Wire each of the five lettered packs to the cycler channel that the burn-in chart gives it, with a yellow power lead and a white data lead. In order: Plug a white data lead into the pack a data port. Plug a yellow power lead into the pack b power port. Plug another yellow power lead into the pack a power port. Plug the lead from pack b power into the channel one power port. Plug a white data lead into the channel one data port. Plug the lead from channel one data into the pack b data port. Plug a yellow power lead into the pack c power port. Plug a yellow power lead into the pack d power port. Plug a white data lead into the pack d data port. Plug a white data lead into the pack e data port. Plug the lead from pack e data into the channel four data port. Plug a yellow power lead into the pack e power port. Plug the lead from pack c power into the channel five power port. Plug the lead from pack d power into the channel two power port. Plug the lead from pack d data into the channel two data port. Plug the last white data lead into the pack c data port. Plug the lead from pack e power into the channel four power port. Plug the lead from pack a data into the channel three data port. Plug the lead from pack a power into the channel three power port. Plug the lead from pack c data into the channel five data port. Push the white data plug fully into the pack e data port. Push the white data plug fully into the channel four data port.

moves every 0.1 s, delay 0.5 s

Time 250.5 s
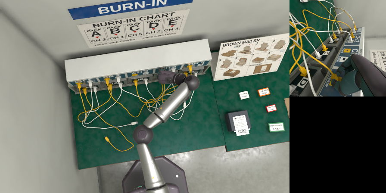C579 R526843354490577563402504480003t518534624i516558625m507546563r490543556l478541551e499805266

R501500499t499500500i500499500
R501500499t500498500i500502500
R501499498t500496500i499503500
R502493490t499494500i499506499m500500502r500499502l500499501
R502486479500501500500t497494500i499507499m500498506r500500504l501497503
R498483466501505500500t497497501i500504500m500499504r500499504l500498505e469497491
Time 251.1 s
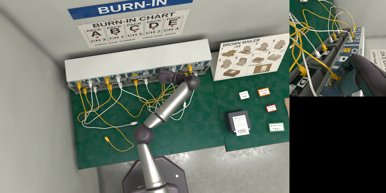C579 R526843354491577563402504480003t519534624i516559626m507546563r490543556l478541551e499804266

R490486457501511500500m499499506l500499503
R475499451501519501500m499501504r500497504l500500502
R463512449500525501500t499501500m500501504r500498505l501500502
R454525449500530501500m500500502r500499503e413501441
